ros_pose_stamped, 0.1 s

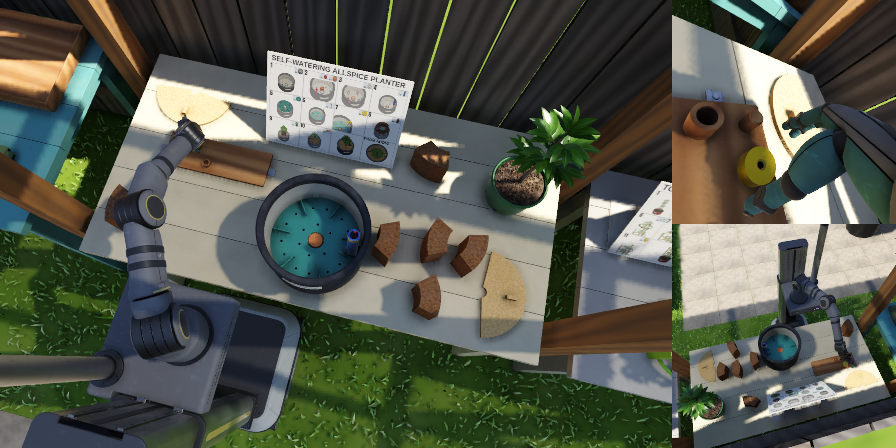R 633 217 59, 0 0 -100, 77 64 0, 81, tips 13 -7 104, 20 88 105, 5 88 106. Base. Camera 87 -384 1395, 27 7 -96, 24 -97 0
pose: {position: {x: 0.6327, y: 0.2167, z: 0.0586}, orientation: {x: -0.425, y: -0.905, z: 0.001, w: 0.001}}
gripper: {position: 0.0806}
thumb: {thumb_x: 0.0128, thumb_y: -0.0069, thumb_z: 0.1040}
index: {index_x: 0.0201, index_y: 0.0880, index_z: 0.1047}
middle: {middle_x: 0.0050, middle_y: 0.0882, middle_z: 0.1056}
base: {forward: 0.0000, left: 0.0000, turn_left: 0.000}

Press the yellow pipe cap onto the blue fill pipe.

pose: {position: {x: 0.6320, y: 0.2171, z: 0.0335}, orientation: {x: -0.425, y: -0.905, z: 0.001, w: 0.001}}
gripper: {position: 0.0608}
thumb: {thumb_x: 0.0127, thumb_y: 0.0043, thumb_z: 0.1044}
index: {index_x: 0.0202, index_y: 0.0789, index_z: 0.1054}
middle: {middle_x: 0.0050, middle_y: 0.0794, middle_z: 0.1056}
base: {forward: 0.0002, left: 0.0002, turn_left: 0.000}
